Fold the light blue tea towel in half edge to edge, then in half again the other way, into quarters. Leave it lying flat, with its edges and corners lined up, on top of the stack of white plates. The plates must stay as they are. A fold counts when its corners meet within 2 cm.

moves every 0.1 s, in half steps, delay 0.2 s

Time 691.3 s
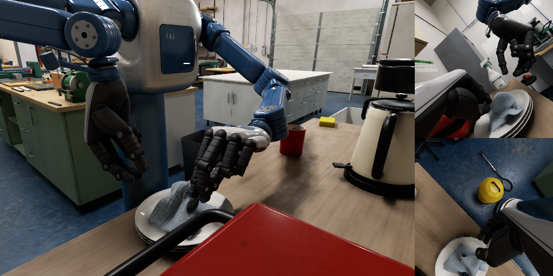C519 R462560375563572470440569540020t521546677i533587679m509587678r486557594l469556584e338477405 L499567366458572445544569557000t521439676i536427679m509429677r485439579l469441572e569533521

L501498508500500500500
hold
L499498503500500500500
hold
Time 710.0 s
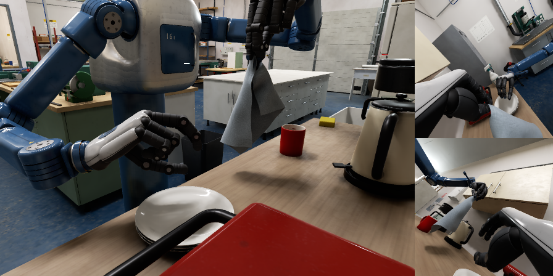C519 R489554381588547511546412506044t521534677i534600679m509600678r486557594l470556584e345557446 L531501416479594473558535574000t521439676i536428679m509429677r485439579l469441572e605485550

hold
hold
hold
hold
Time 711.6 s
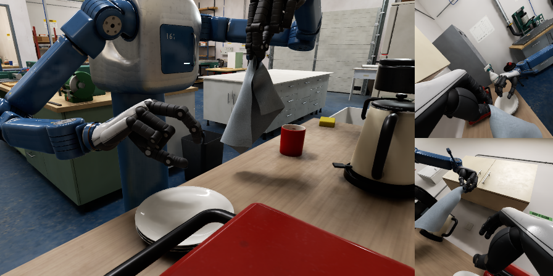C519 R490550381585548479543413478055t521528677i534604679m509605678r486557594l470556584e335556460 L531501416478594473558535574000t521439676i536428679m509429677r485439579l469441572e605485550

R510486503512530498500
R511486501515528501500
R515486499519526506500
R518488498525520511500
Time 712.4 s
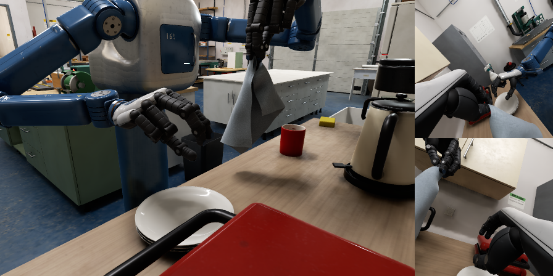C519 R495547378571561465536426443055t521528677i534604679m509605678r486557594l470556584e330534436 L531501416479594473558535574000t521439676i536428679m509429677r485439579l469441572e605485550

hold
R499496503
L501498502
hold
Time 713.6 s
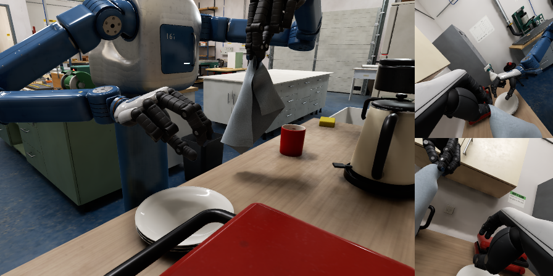C519 R495547378571562465536426443055t521528677i534604679m509605678r486557594l470556584e330533435 L531501416479594473558535574000t521439676i536428679m509429677r485439579l469441572e605485550

hold
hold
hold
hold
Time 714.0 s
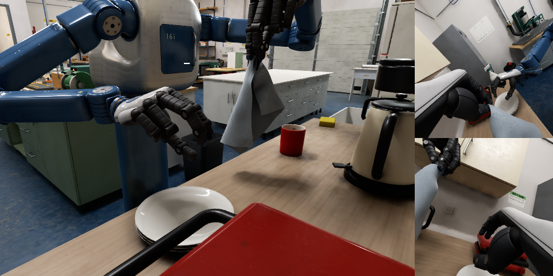C519 R495547378571562465536426443055t521528677i534604679m509605678r486557594l470556584e330533435 L531501416479594473558535574000t521439676i536428679m509429677r485439579l469441572e605485550

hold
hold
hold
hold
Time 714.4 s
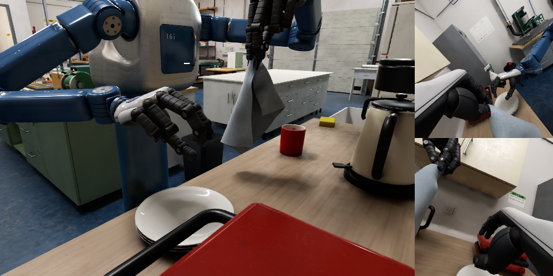C519 R495547378571562465536426443055t521528677i534604679m509605678r486557594l470556584e330533435 L531501416479594473558535574000t521439676i536428679m509429677r485439579l469441572e605485550

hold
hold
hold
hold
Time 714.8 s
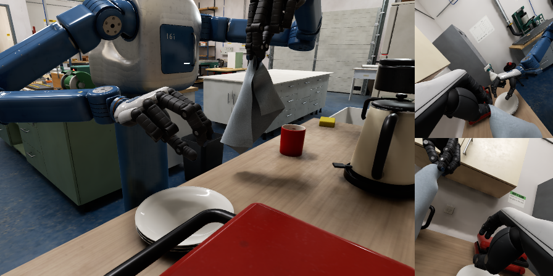C519 R495547378571562465536426443055t521528677i534604679m509605678r486557594l470556584e330533435 L531501416479594473558535574000t521439676i536428679m509429677r485439579l469441572e605485550

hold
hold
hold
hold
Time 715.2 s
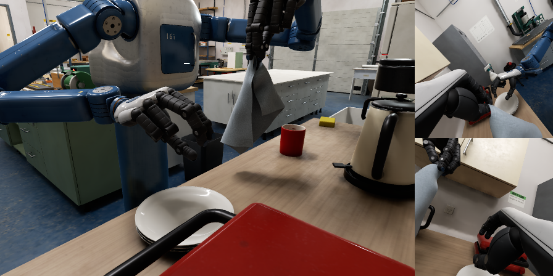C519 R495547378571562465536426443055t521528677i534604679m509605678r486557594l470556584e330533435 L531501416479594473558535574000t521439676i536428679m509429677r485439579l469441572e605485550

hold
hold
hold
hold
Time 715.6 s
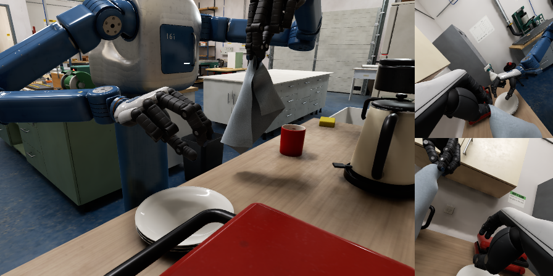C519 R495547378571562465536426443055t521528677i534604679m509605678r486557594l470556584e330533435 L531501416479594473558535574000t521439676i536428679m509429677r485439579l469441572e605485550

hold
Re504506499
R499498504e508522512
Re514542527
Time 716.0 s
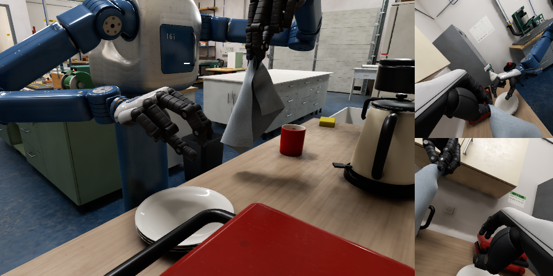C519 R495547378571562465536426443055t521528677i534604679m509605678r486557594l470556584e330534436 L531501416479594473558535574000t521439676i536428679m509429677r485439579l469441572e605485550

Re516552535
Re519552536
Re521550535
Re522550535
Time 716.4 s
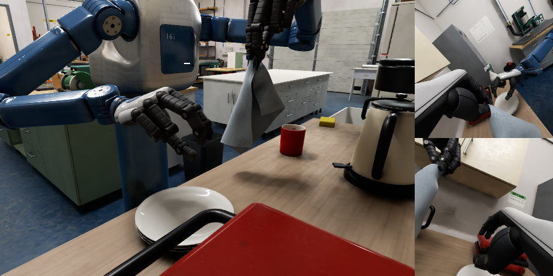C519 R495547378571562465536426443055t521528677i534604679m509605678r486557594l470556584e332543443 L531501416479594473558535574000t521439676i536428679m509429677r485439579l469441572e605485550

Re524548534
R499498503500500500500e526546533
Re526542533
R501498504e527542531
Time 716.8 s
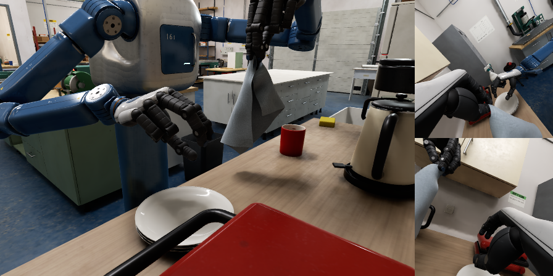C519 R495547378570562465537426443055t521528677i534604679m509605678r486557594l470556584e336552451 L531501416479594473558535574000t521439676i536428679m509429677r485439579l469441572e605485550

Re529542530
Re530540532
Re532538531
Re534538531
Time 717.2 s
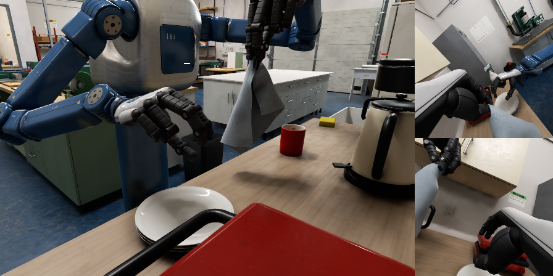C519 R495547378570562465537426443055t521528677i534604679m509605678r486557594l470556584e341560458 L531501416479594473558535574000t521439676i536428679m509429677r485439579l469441572e605485550

R499496503500498500500e531534523
R506496500508490506500e507494472
R512496498517480511500e481448414
R515492495520476514500e468414382
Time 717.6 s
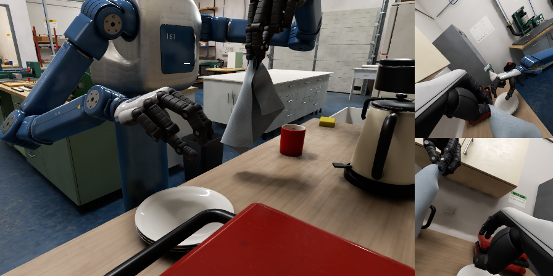C519 R496547379571564469539428443055t521528677i534604679m509605678r486557594l470556584e345565461 L531501416479594473558535574000t521439676i536428679m509429677r485439579l469441572e605485550

R517492494520474514500e470402377
R518492496518472515500e478392381
R518492498518470515500e486388384
R519494500515470514500e495386392
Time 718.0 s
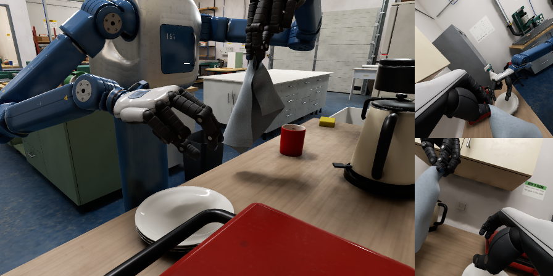C519 R500547378566575494559443443055t521528677i534604679m509605678r486557594l470556584e340546438 L531501415479594473558535574000t521439676i536428679m509429677r485439579l469441572e605485550

R520494497515470512500e506390401
R520494497515470512500e514388406
R520494495512472511500e530426426
R518496498512472511500e550492453
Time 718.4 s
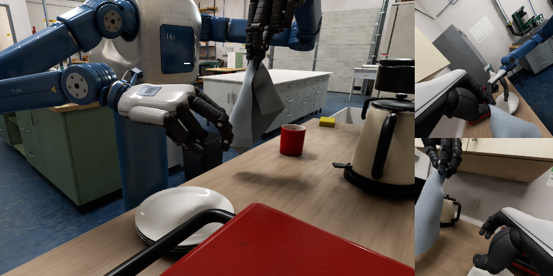C519 R504547379558580516576455453055t521528677i534604679m509605678r486557594l470556584e340524417 L531501416479594473558535574000t521439676i536428679m509429677r485439579l469441572e605485550

R522498501512470511500e570544470 L499498504
R525496504512468511500e581552470
R527496505510466511500
R527496505508468510500
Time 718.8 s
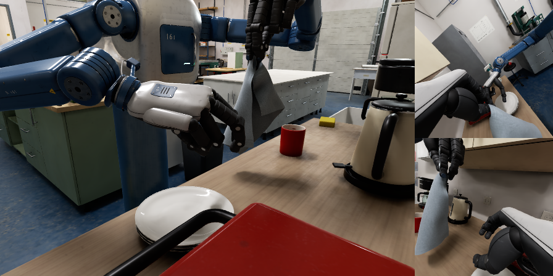C519 R508547379547582532587464466055t521528677i534604679m509605678r486557594l470556584e352526409 L531501416479594473558535574000t521439676i536428679m509429677r485439579l469441572e605485550

R527496505508468510500
R527498505508468510500
R528498507508466510500
R529498509508466510500
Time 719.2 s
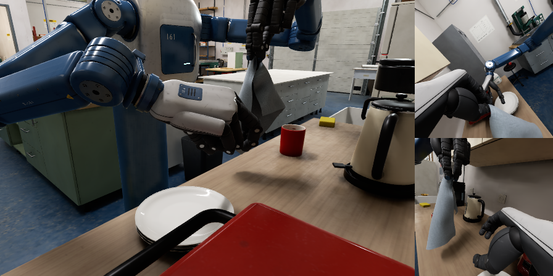C519 R513547381529582549596473489055t521528677i534604679m509605678r486557594l470556584e370531403 L531501416479594473558535574000t521439676i536428679m509429677r485439579l469441572e605485550

R530498509508468510500
R530498509505468509500
R529498511505466509500
R530498513505466509500
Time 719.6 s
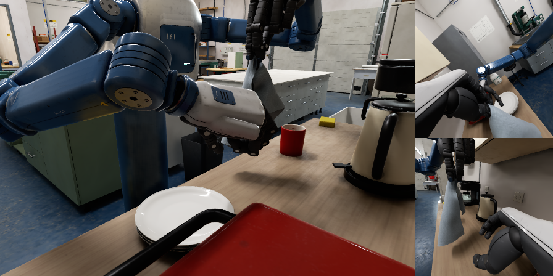C519 R518547382512581558597479509055t521528677i534604679m509605678r486557594l470556584e391533397 L531501416479594473558535574000t521439676i536428679m509429677r485439579l469441572e605485550

R531500515504468507500
R521498512501478504500
hold
R498496501
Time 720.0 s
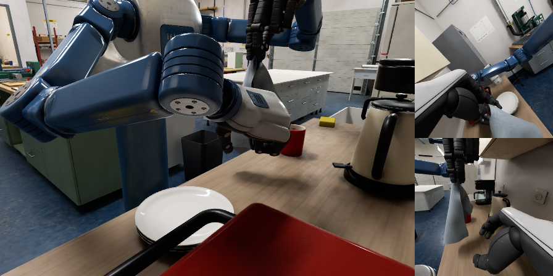C519 R523548385495579561594483530055t521528677i534604679m509605678r486557594l470556584e409532394 L531501416479594473558535574000t521439676i536428679m509429677r485439579l469441572e605485550

hold
hold
R501498504
hold
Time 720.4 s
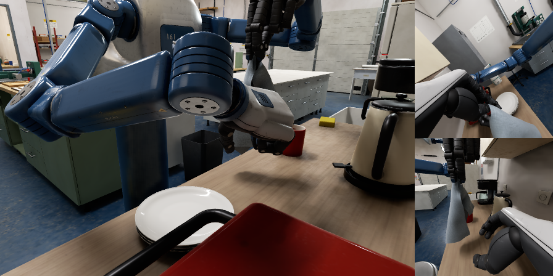C519 R523548385495579561594483530055t521528677i534604679m509605678r486557594l470556584e410532394 L531501416479594473558535574000t521439676i536428679m509429677r485439579l469441572e605485550

hold
hold
hold
hold
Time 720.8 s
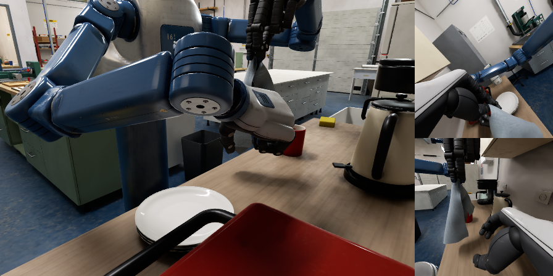C519 R523548385495579561594483530055t521528677i534604679m509605678r486557594l470556584e410532394 L531501416478594473558535574000t521439676i536428679m509429677r485439579l469441572e605485550

hold
hold
hold
hold
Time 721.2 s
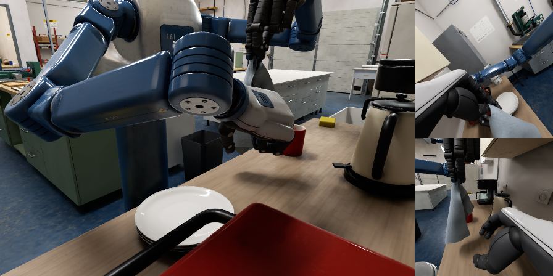C519 R523548385495579561594483530055t521528677i534604679m509605678r486557594l470556584e409532394 L531501416479594473558535574000t521439676i536428679m509429677r485439579l469441572e605485550

hold
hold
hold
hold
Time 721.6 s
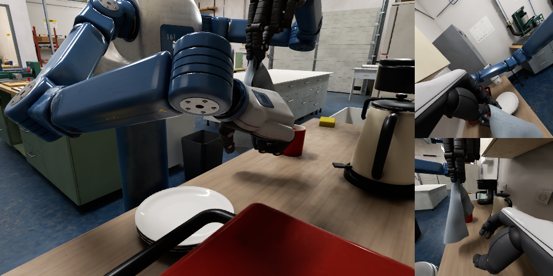C519 R523548385495579561594483530055t521528677i534604679m509605678r486557594l470556584e409532394 L531501416479594473558535574000t521439676i536428679m509429677r485439579l469441572e605485550

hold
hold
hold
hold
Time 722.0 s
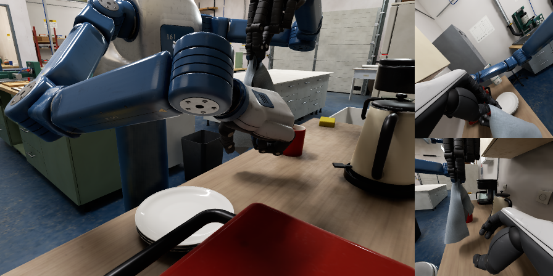C519 R523548385495579561594483530055t521528677i534604679m509605678r486557594l470556584e409532394 L531501416479594473558535574000t521439676i536428679m509429677r485439579l469441572e605485550

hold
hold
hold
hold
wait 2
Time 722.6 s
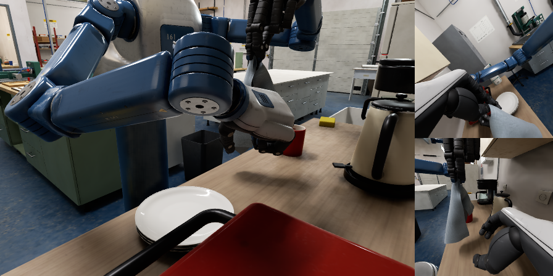C519 R523548385495579561594483530055t521528677i534604679m509605678r486557594l470556584e409532394 L531501416479594473558535574000t521439676i536428679m509429677r485439579l469441572e605485550

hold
R520502527501494502500
R541506551499488503500
R549510562497484503500
R540508554497484503500
R527508548499484503500e547498503
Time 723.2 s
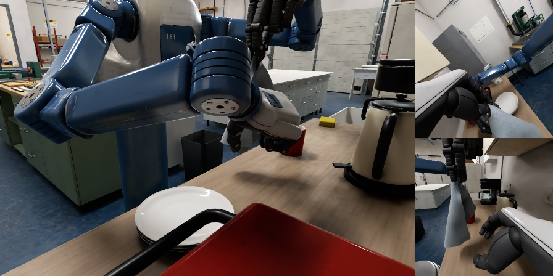C519 R530550394488580559591485538055t521528677i534604679m509605678r486557594l470556584e417533395 L531501416479594473558535574000t521439676i536428679m509429677r485439579l469441572e605485550

R516510547497484503500
R504512543497486503500
R495510542499488503500
R486510532
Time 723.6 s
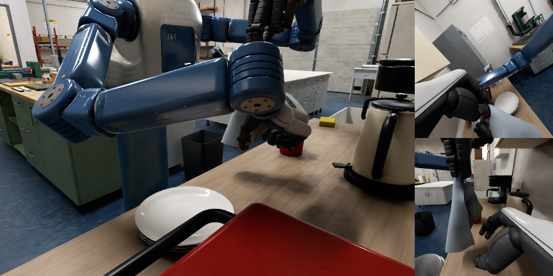C519 R533552402481580557587488547055t521528677i534604679m509605678r486557594l470556584e423533396 L531501416478594473558535574000t521439676i536428679m509429677r485439579l469441572e605485550

R481506525
R478504522
R478502522500500500500
R486500515
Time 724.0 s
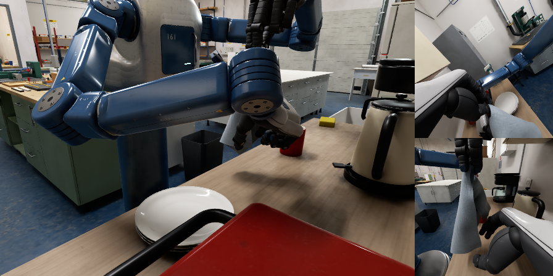C519 R529554407479580556586488550055t521528677i534604679m509605678r486557594l470556584e419536397 L531501416479594473558535574000t521439676i536428679m509429677r485439579l469441572e605485550

hold
hold
hold
hold
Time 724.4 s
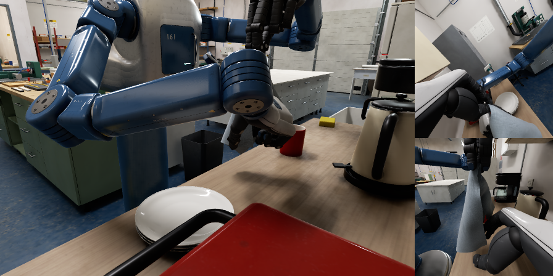C519 R527555409478580556586488550055t521528677i534604679m509605678r486557594l470556584e417536397 L531501416479594473558535574000t521439676i536428679m509429677r485439579l469441572e605485550

hold
hold
hold
hold
hold
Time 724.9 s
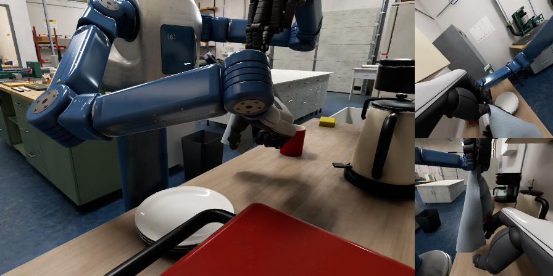C519 R527555409478580556586488550055t521528677i534604679m509605678r486557594l470556584e417536397 L531501416479594473558535574000t521439676i536428679m509429677r485439579l469441572e605485550

hold
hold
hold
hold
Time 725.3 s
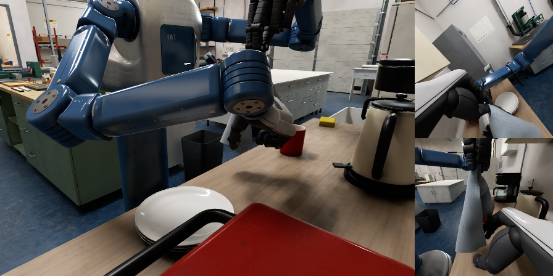C519 R527555409478580556586488550055t521528677i534604679m509605678r486557594l470556584e417536397 L531501416479594473558535574000t521439676i536428679m509429677r485439579l469441572e605485550

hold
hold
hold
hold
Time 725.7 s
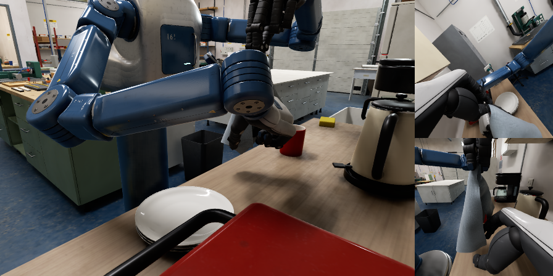C519 R527555409478580556586488550055t521528677i534604679m509605678r486557594l470556584e417536397 L531501416479594473558535574000t521439676i536428679m509429677r485439579l469441572e605485550

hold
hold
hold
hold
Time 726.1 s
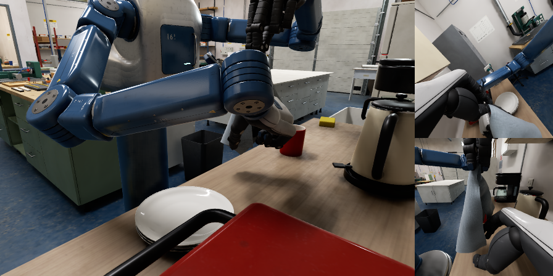C519 R527555409478580556586488550055t521528677i534604679m509605678r486557594l470556584e417536397 L531501416479594473558535574000t521439676i536428679m509429677r485439579l469441572e605485550

R496496506t500504500i500497500m500499500
R491496510t500507500i500493500m500495500
R491496510t500507500
R494496508t500506500i500493500m500495500
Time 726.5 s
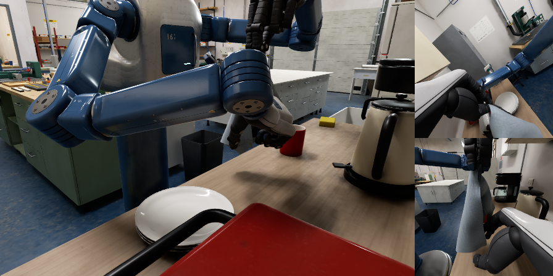C519 R526555409478580556586488550046t521533677i534600679m509602678r486557594l470556584e416537397 L531501416478594473558535574000t521439676i536428679m509429677r485439579l469441572e605485550

R498496505t500505500i500493500m500495500
Rt500505500i500493500m500495500
Rt500505500i499493500m500495500
Rt500505500i499493500m500495500
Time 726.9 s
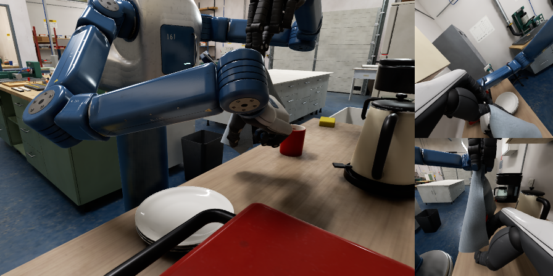C519 R526554410478580556586488550034t521538677i534592679m509596678r486557594l470556584e416537397 L531501416479594473558535574000t521439676i536428679m509429677r485439579l469441572e605485550

Rt500505500i500493500m500495500
Rt500505500i500493500m500495500
Rt500505500i500493500m500494500
Rt500506500i500492499m500495500
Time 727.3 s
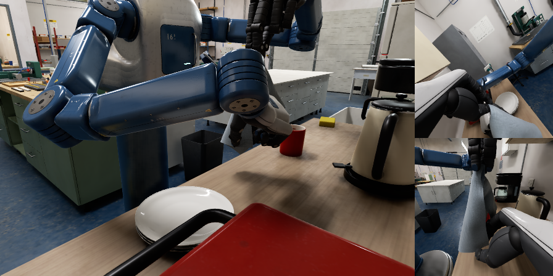C519 R526554410478580556586488550021t521545677i534583679m509590678r486557594l470556584e416537397 L531501416479594473558535574000t521439676i536428679m509429677r485439579l469441572e605485550

Rt500506500i500492499m500494500
Rt500506500i500493500m500494500
Rt500506500i500495500m500494500
Rt500506499i500495499m500494499
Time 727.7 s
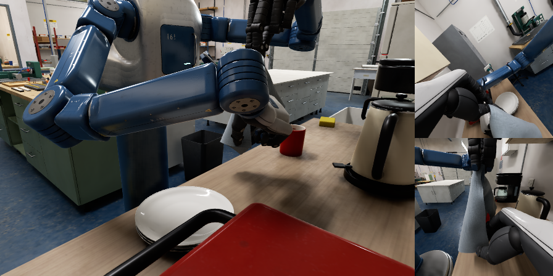C519 R526554410478580556586488550004t522553677i534574679m509582678r486557594l470556584e416537397 L531501416479594473558535574000t521439676i536428679m509429677r485439579l469441572e605485550

Rt500506500m500494500
Rt500507499m500495500
Rt500507499m500495500
Rt500502499i499497499m500494499
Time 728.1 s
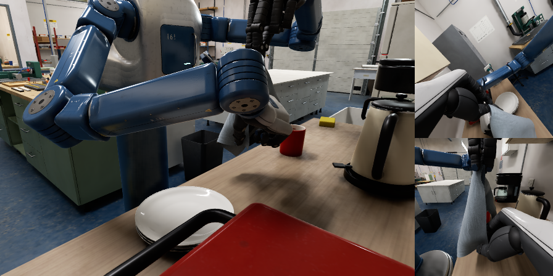C519 R526554410478580556586488550000t521555678i535573679m509576678r486557594l470556584e416537397 L531501416479594473558535574000t521439676i536428679m509429677r485439579l469441572e605485550

Rt500509497i498495498m500496498
Rt502521493i496489496m499491495r500501497l501500498
Rt503533487i495484494m498487492r500500496l501501496
Rt504537485i494482493m498485492r500500496
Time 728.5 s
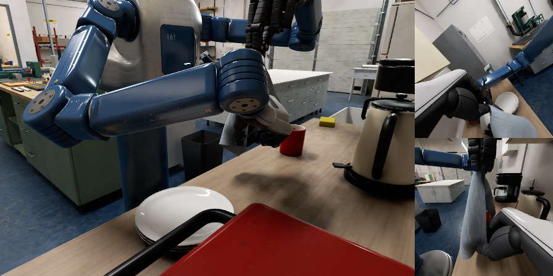C519 R526554410478580556586488550000t521556677i535573679m509574678r486557593l470556584e416537397 L531501416479594473558535574000t521439676i536428679m509429677r485439579l469441572e605485550

Rr500500496l501501496
Rr499500496l501501497
Ri496481492m499485492r499500496l500501497
Rr500501496l500500497
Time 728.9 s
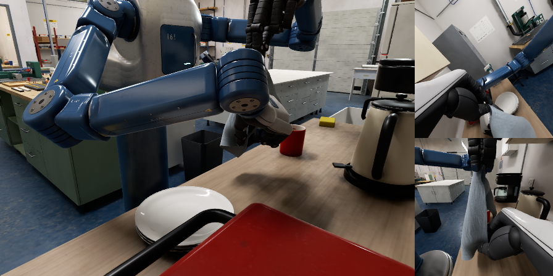C519 R526554410478580556586488550000t519558677i533573679m508574678r486557587l470558578e416537397 L531501416479594473558535574000t521439676i536428679m509429677r485439579l469441572e605485550

Rr500501496l500501497
Ri493484493r500501496l500501497
Rl500501497
Rr500502497l500501497
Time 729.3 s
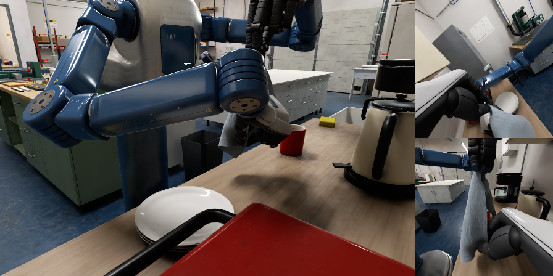C519 R526554410478580556586488550000t519558677i536570678m509574678r486558583l469559575e416537397 L531501416479594473558535574000t521439676i536428679m509429677r485439579l469441572e605485550

Ri495483493
Rr499502499
Rr499502499
hold
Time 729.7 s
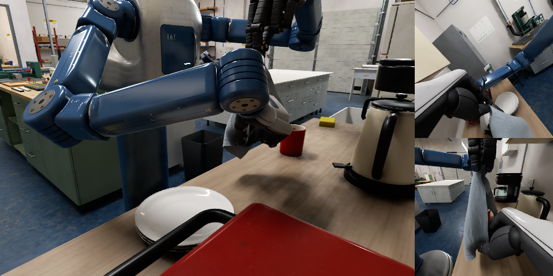C519 R526554410478580556586488550000t519558677i536571678m509574678r486560580l469560572e416537397 L531501416479594473558535574000t521439676i536428679m509429677r485439579l469441572e605485550

hold
hold
hold
hold
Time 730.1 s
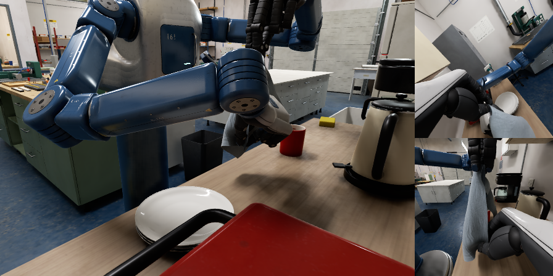C519 R526554410478580556586488550000t519558677i536571678m509574678r486561579l469560572e416537397 L531501416479594473558535574000t521439676i536428679m509429677r485439579l469441572e605485550

hold
hold
hold
hold
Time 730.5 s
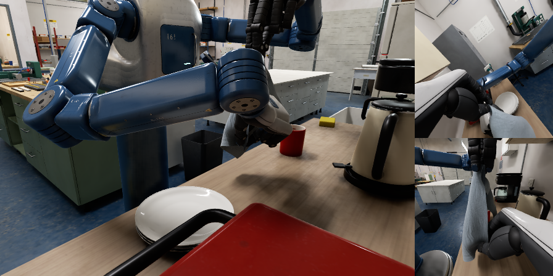C519 R526554410478580556586488550000t519558677i536571678m509574678r486561579l469560572e416537397 L531501416479594473558535574000t521439676i536428679m509429677r485439579l469441572e605485550

hold
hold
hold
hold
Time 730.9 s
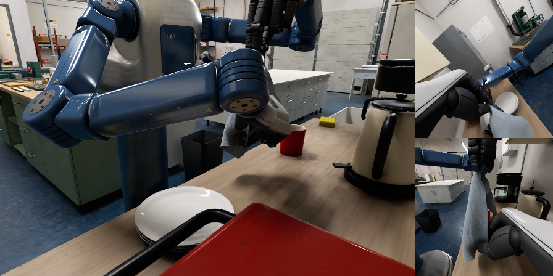C519 R526554410478580556586488550000t519558677i536571678m509574678r486561579l469560572e416537397 L531501416479594473558535574000t521439676i536428679m509429677r485439579l469441572e605485550

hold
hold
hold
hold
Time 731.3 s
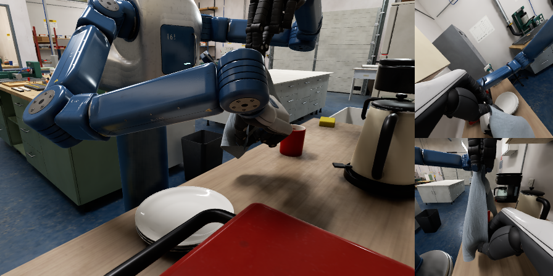C519 R526554410478580556586488550000t519558677i536571678m509574678r486561579l469560572e416537397 L531501416479594473558535574000t521439676i536428679m509429677r485439579l469441572e605485550

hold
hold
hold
R492492490495514498500 L511500509500494500500
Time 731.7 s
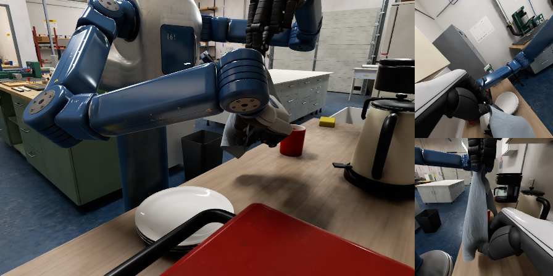C519 R526554410478580556586488550000t519558677i536571678m509574678r486561579l469560572e416537397 L531501416479594473558535574000t521439676i536428679m509429677r485439579l469441572e605485550

R485486475491526492500 L524502513499490503500
R481480469488534489500 L529504516497488503500
R483480470488534489500 L529508516496488501500
R486480471488534489500 L530510513496486501500
